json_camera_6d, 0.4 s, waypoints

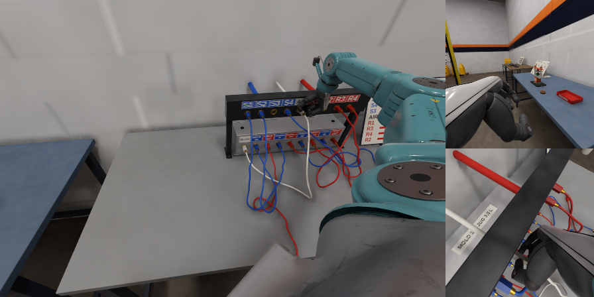R 311 -143 756, -64 43 63, 77 40 50, 4, tips 14 34 106, 18 60 109, 7 45 63. L -588 380 156, -29 9 95, 95 9 28, 17, tips 17 -25 106, 17 -70 107, 6 -44 74. Base. Head -42 42. Camera 1450, 0 -74 -67
{"right": {"position": [0.311, -0.143, 0.756], "rotation": [0.034, -0.809, 0.586, 0.768, 0.396, 0.503], "gripper": 0.004, "thumb": [0.014, 0.034, 0.106], "index": [0.018, 0.060, 0.109], "middle": [0.007, 0.045, 0.063]}, "left": {"position": [-0.588, 0.380, 0.156], "rotation": [0.056, -0.992, 0.114, 0.955, 0.087, 0.284], "gripper": 0.017, "thumb": [0.017, -0.025, 0.106], "index": [0.017, -0.070, 0.107], "middle": [0.006, -0.044, 0.074]}, "base": [0.000, 0.000, 0.000], "head": [-0.731, 0.734]}

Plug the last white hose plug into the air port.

{"right": {"position": [0.308, -0.148, 0.758], "rotation": [0.139, -0.867, 0.479, 0.752, 0.407, 0.519], "gripper": 0.000, "thumb": [0.022, 0.056, 0.092], "index": [0.023, 0.038, 0.091], "middle": [0.007, 0.045, 0.062]}, "left": {"position": [-0.588, 0.379, 0.157], "rotation": [0.056, -0.992, 0.115, 0.955, 0.087, 0.284], "gripper": 0.017, "thumb": [0.017, -0.025, 0.106], "index": [0.017, -0.070, 0.108], "middle": [0.006, -0.043, 0.074]}, "base": [0.000, 0.000, 0.000], "head": [-0.728, 0.734]}
